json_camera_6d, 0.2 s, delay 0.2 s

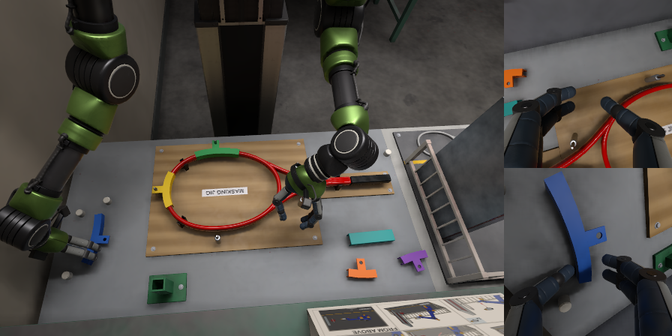R -445 224 770, 33 48 81, 93 -2 -37, 38, tips 0 -28 146, 12 27 146, -12 27 147. L 104 124 708, -14 81 57, -96 -25 10, 34, tips 0 26 146, 12 -25 147, -12 -25 147. Base. Camera 825, 2 -46 -89
{"right": {"position": [-0.445, 0.224, 0.770], "rotation": [0.163, -0.875, 0.456, 0.929, -0.019, -0.370], "gripper": 0.038, "thumb": [0.000, -0.028, 0.146], "index": [0.012, 0.027, 0.146], "middle": [-0.012, 0.027, 0.147]}, "left": {"position": [0.104, 0.124, 0.708], "rotation": [-0.224, 0.539, -0.812, -0.964, -0.246, 0.103], "gripper": 0.034, "thumb": [0.000, 0.026, 0.146], "index": [0.012, -0.025, 0.147], "middle": [-0.012, -0.025, 0.147]}, "base": [0.000, 0.000, 0.000]}

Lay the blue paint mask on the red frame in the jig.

{"right": {"position": [-0.445, 0.231, 0.784], "rotation": [0.164, -0.874, 0.458, 0.930, -0.018, -0.368], "gripper": 0.022, "thumb": [0.000, -0.018, 0.146], "index": [0.012, 0.019, 0.146], "middle": [-0.012, 0.019, 0.147]}, "left": {"position": [0.104, 0.124, 0.709], "rotation": [-0.224, 0.538, -0.812, -0.964, -0.246, 0.103], "gripper": 0.034, "thumb": [0.000, 0.025, 0.146], "index": [0.012, -0.024, 0.147], "middle": [-0.012, -0.025, 0.147]}, "base": [0.000, 0.000, 0.000]}
